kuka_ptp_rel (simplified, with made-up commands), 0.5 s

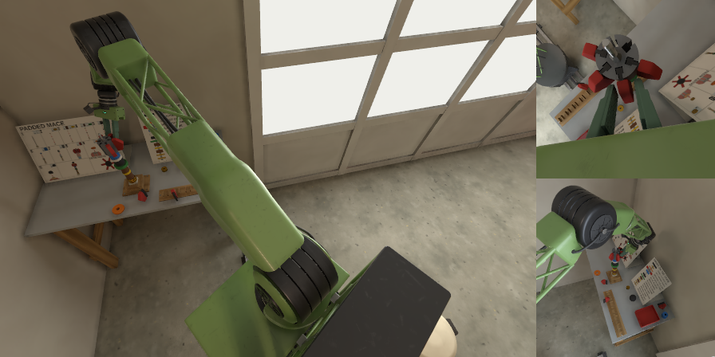R joints 2 66 64 27 70 44, 1030 73 308, -25 44 -86, 87 50 0, 28. Torso joints 873. Base. Camera -7 143 1066, 43 -42 -80, -70 -71 0

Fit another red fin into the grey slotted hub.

PTP_REL {A1 1.02, A2 -1.75, A3 -0.33, A4 -1.16, A5 2.60, A6 -0.46}
